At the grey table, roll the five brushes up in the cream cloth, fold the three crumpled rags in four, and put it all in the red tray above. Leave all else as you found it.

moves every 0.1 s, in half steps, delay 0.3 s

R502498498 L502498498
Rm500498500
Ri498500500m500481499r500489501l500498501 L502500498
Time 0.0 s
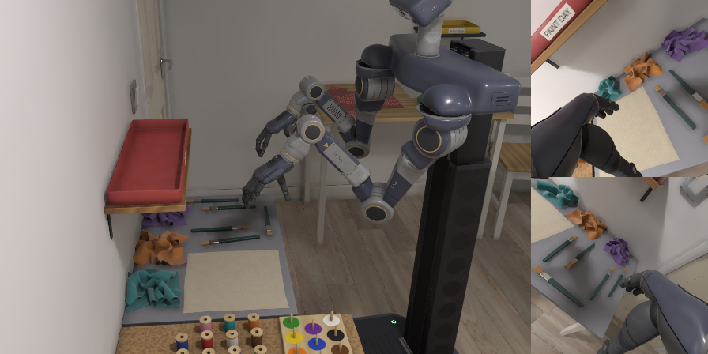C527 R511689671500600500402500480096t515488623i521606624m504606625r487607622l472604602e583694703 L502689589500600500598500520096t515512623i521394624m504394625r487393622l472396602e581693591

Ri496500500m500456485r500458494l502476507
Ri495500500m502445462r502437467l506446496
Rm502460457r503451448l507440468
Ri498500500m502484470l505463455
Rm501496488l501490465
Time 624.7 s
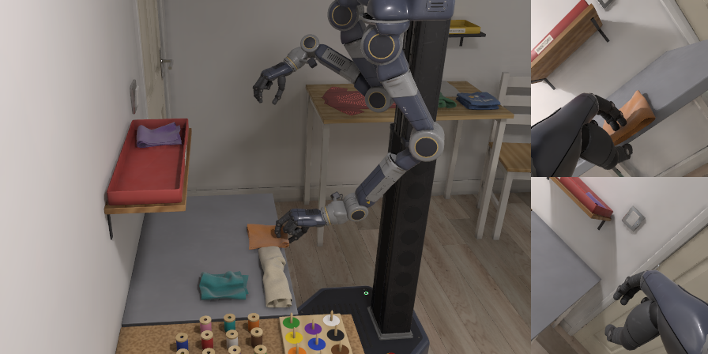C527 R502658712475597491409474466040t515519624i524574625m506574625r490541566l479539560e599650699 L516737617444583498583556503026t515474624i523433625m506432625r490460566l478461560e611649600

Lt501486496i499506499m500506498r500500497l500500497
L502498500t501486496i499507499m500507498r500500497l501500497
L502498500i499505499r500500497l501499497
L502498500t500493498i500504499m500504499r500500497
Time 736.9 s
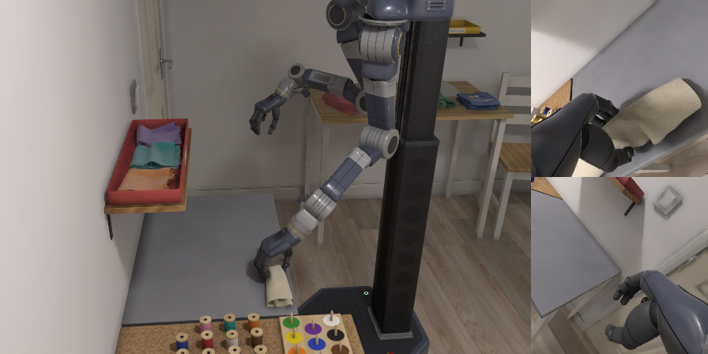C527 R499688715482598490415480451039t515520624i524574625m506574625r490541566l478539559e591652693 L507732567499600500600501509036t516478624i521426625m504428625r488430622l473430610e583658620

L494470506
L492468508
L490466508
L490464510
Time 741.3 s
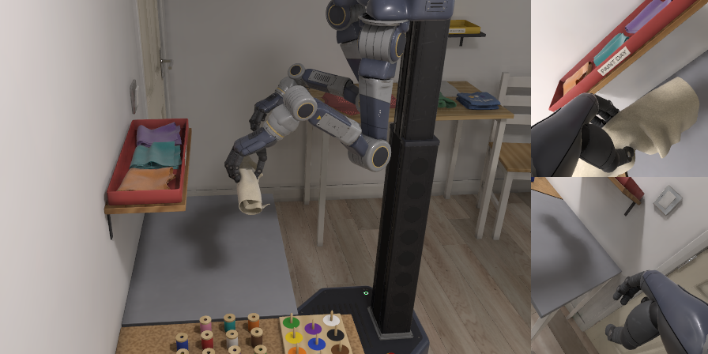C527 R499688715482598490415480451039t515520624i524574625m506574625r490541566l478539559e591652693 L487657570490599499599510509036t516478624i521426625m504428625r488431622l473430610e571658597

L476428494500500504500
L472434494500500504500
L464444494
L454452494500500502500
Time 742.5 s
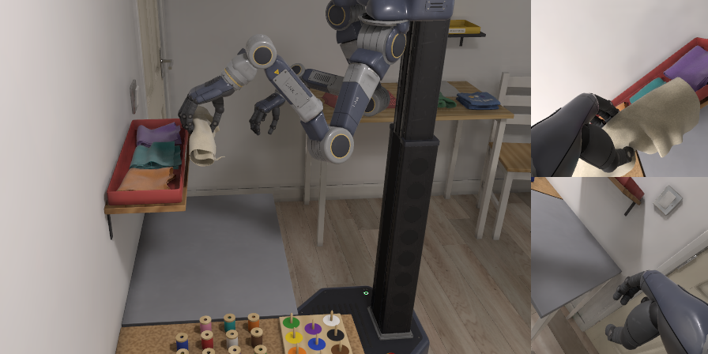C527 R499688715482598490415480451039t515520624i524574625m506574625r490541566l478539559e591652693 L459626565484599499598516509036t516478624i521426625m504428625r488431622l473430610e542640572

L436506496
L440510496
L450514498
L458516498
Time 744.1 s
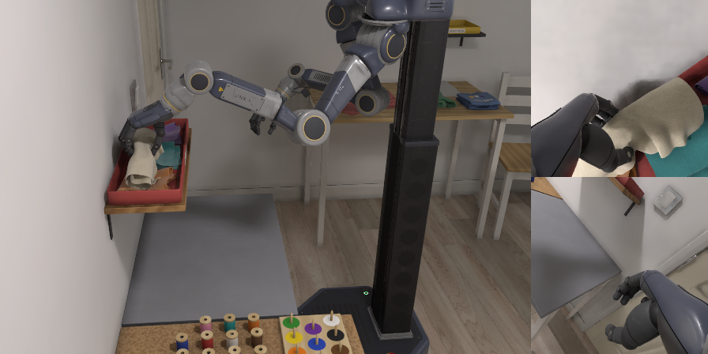C527 R499688715482598490415480451039t515520624i524574625m506574625r490541566l478539559e591652692 L425641562483599498598517509036t516478624i521426625m504428625r488431622l473430610e527630574

hold
hold
L502496502
hold
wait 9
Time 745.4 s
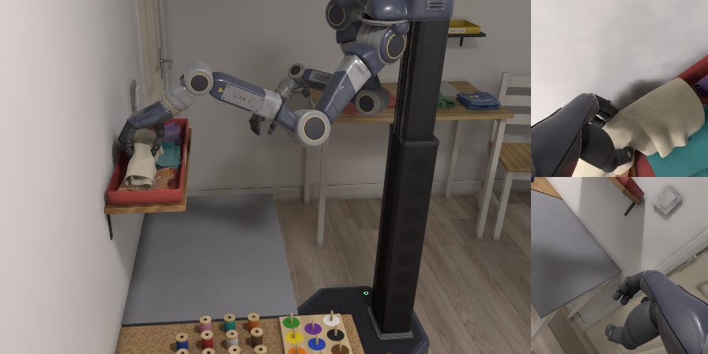C527 R499688715482598490415480451039t515520624i524574625m506574625r490541566l478539559e591652692 L425641562483599498598517509036t516478624i521426625m504428625r488431622l473430610e527630574

hold
hold
hold
hold
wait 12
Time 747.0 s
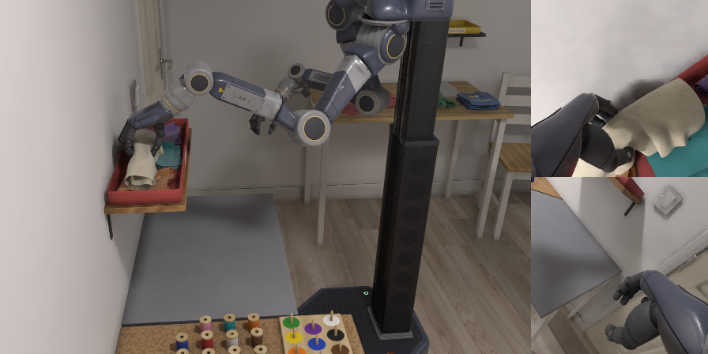C527 R499688715482598490415480451039t515520624i524574625m506574625r490541566l478539559e591652692 L425641562483599498598517509036t516478624i521426625m504428625r488431622l473430610e527630574

hold
hold
hold
hold
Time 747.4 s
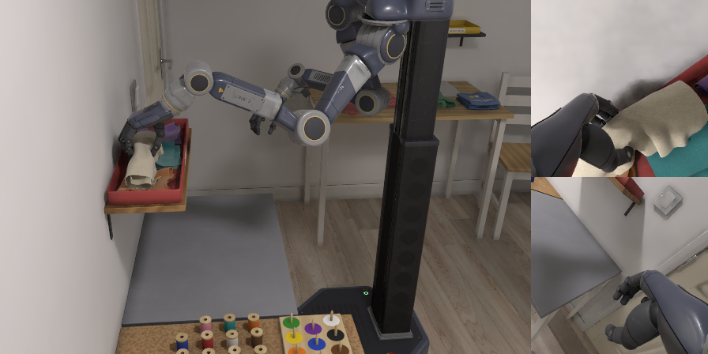C527 R499688715482598490415480451039t515520624i524574625m506574625r490541566l478539559e591652692 L425641562483599498598517509035t516478624i521426625m504428625r488431622l473430610e527630574

hold
hold
hold
hold
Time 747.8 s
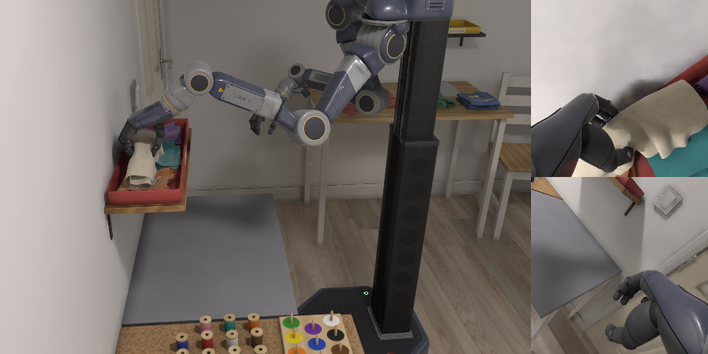C527 R499688715482598490415480451039t515520624i524574625m506574625r490541566l478539559e591652692 L425641562483599498598517509036t516478624i521426625m504428625r488431622l473430610e527630574

hold
L508500502
L514502504500500498500
L516502504
L514500502500500498500
L514502502500500496500
L514502504500500496500
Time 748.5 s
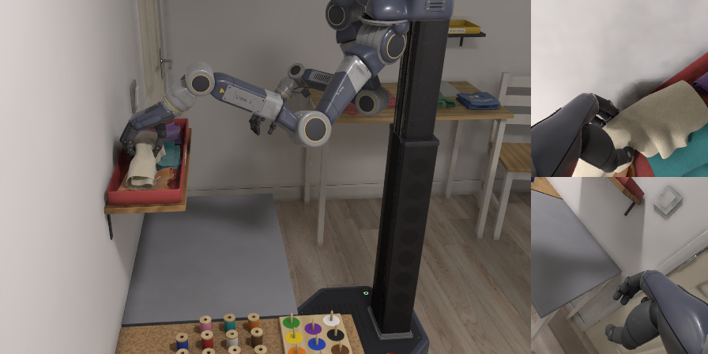C527 R499688715482598490415480451039t515520624i524574625m506574625r490541566l478539559e591652692 L426641562484599498598516509036t516478624i521426625m504428625r488431622l473430610e528631574

L514502504500500496500
L516504502500500494500
L516504502
L514504502502500496500
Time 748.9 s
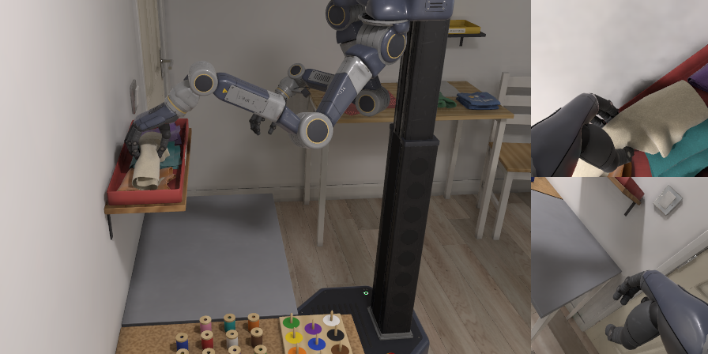C527 R499688715482598490415480451039t515520624i524574625m506574625r490541566l478539559e591652692 L429642563486599499599514509036t516478624i521426625m504428625r488431622l473430610e529632574

L514504502502500494500
L512504502500500494500
L510506502500500494500
L510508502500500494500
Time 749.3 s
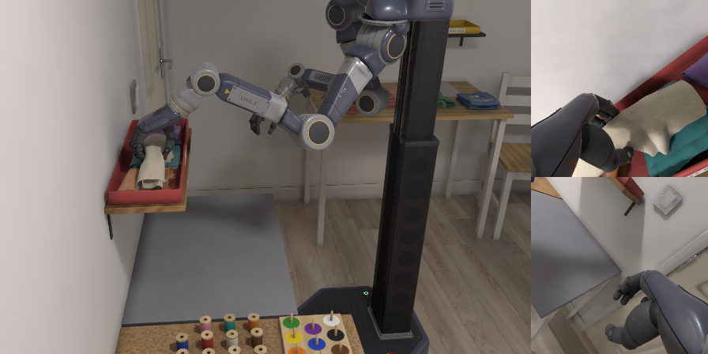C527 R499688715482598490415480451039t515520624i524574625m506574625r490541566l478539559e591652692 L431644563490599499599511509036t516478624i521426625m504428625r488431622l473430610e530632574

L508506502500500496500
L506506502500500496500
L506506502
L504504502500500498500
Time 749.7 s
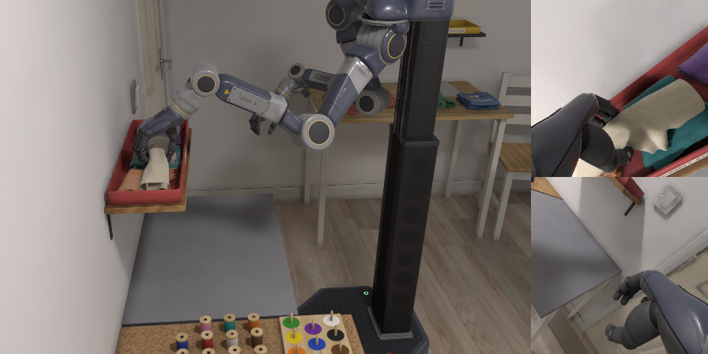C527 R499688715482598490415480451039t515520624i524574625m506574625r490541566l478539559e591652692 L434646563495600500599505509036t516478624i521426625m504428625r488431622l473430610e530632574

L504502502
L502500502
hold
hold
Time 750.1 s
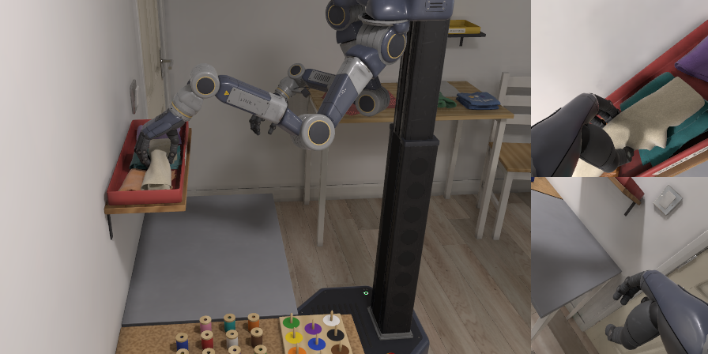C527 R499688715482598490415480451039t515520624i524574625m506574625r490541566l478539559e591652692 L434647563497600500600503509036t516478624i521426625m504428625r488431622l473430610e530632574

hold
hold
hold
hold
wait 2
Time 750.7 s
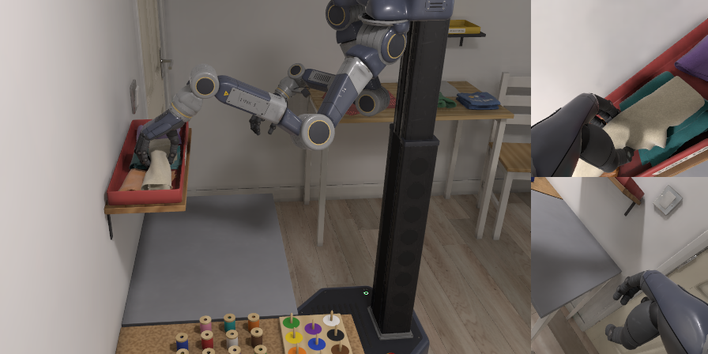C527 R499688715482598490415480451039t515520624i524574625m506574625r490541566l478539559e591652692 L434647563497600500600503509036t516478624i521426625m504428625r488431622l473430610e530632574

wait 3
Lt500487498
L502498502t500490499i500506500m500501500r500501499l500499500
L500498502t499498500i500501500m500498500r500496499l500494500
Lt499506500i500496500m500493500r500491499l500489500
Lt499507500i500495500r500491500
Lt499507500i500495500
Lt500503500i500498500r500498500
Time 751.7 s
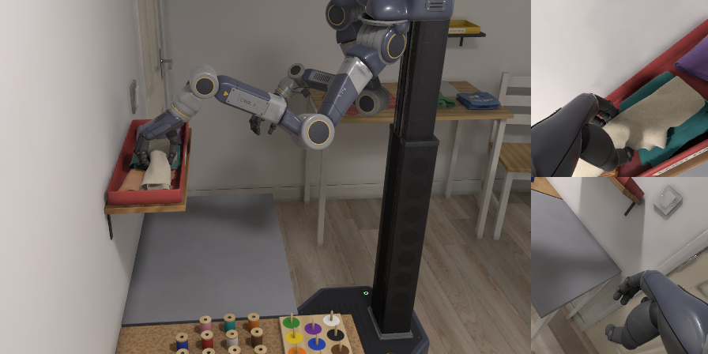C527 R499688715482598490415480451039t515520624i524574625m506574625r490541566l478539559e591652692 L434647563497600500600503509038t516479625i521425625m504427625r488428622l473426610e530632574

hold
Lt500502500i500498500m500497500r500497500l500497500
Lt500504500i500496500m500495500r500495500l500495500
L500498500t500504500
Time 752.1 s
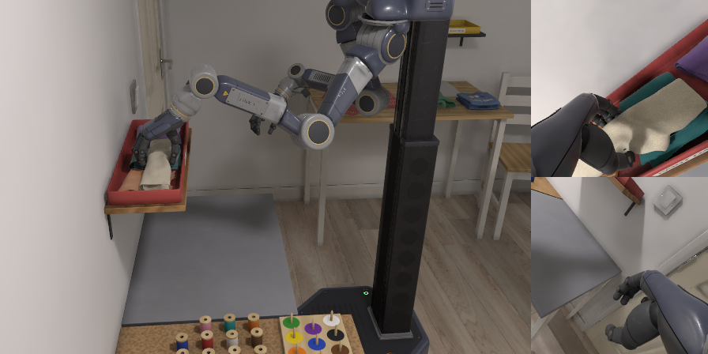C527 R499688715482598490415480451039t515520624i524574625m506574625r490541566l478539559e591652692 L434647563497600500600503509050t515486624i521421625m504421625r488421622l473419610e530632574

hold
L502498502t500503500i500497500m500498500r500498500l500498500
Lt500505500i500495500m500495500r500495500l500495499
L502498502
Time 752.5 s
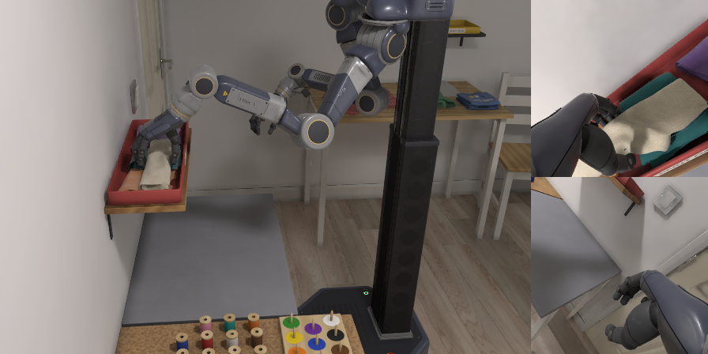C527 R499688715482598490415480451039t515520624i524574625m506574625r490541566l478539559e591652692 L434647563497600500600503509058t515489624i521417625m504417625r488416622l473414610e530632574

Lt500503500l500498500
Ll500499500
hold
hold
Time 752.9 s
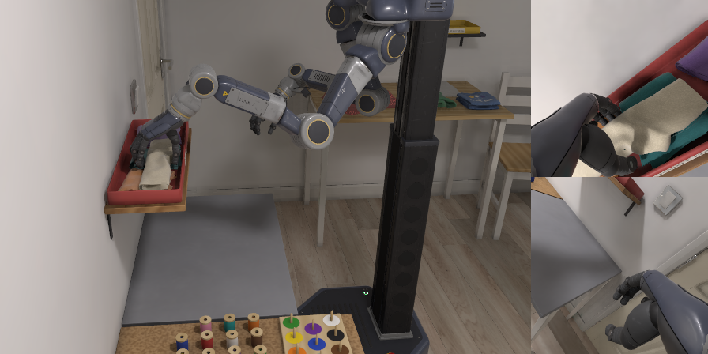C527 R499688715482598490415480451039t515520624i524574625m506574625r490541566l478539559e591652692 L434647563497600500600503509066t515494625i521413625m504412625r487412622l473410609e530632574

hold
hold
hold
hold
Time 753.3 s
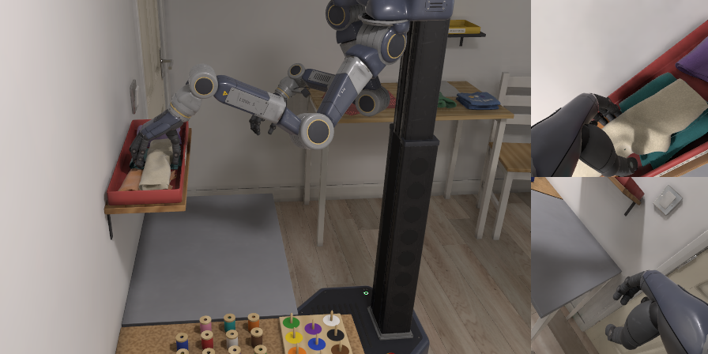C527 R499688715482598490415480451039t515520624i524574625m506574625r490541566l478539559e591652692 L434647563497600500600503509067t515495625i521412625m504412625r487411622l472409609e530632574

hold
hold
hold
hold
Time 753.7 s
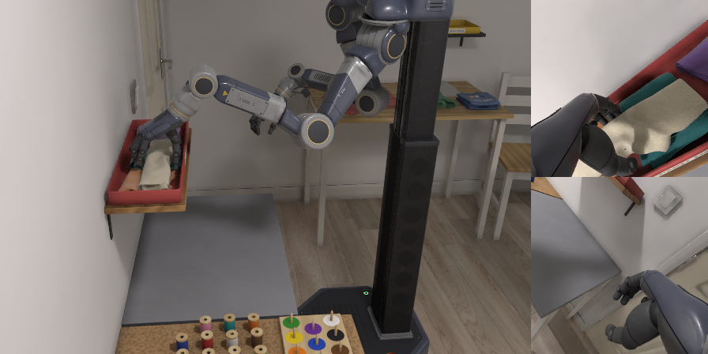C527 R499688715482598490415480451039t515520624i524574625m506574625r490541566l478539559e591652692 L434647563497600500600503509067t515495625i521412625m504412625r487411622l472409609e530632574

hold
hold
hold
hold
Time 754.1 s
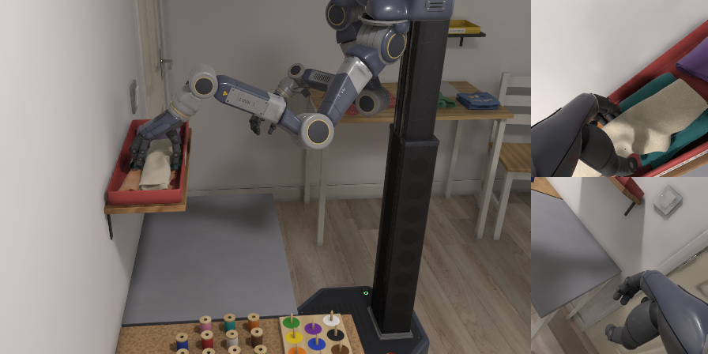C527 R499688715482598490415480451039t515520624i524574625m506574625r490541566l478539559e591652692 L434647563497600500600503509067t515495625i521412625m504412625r487411622l472409609e530632574

hold
hold
hold
hold
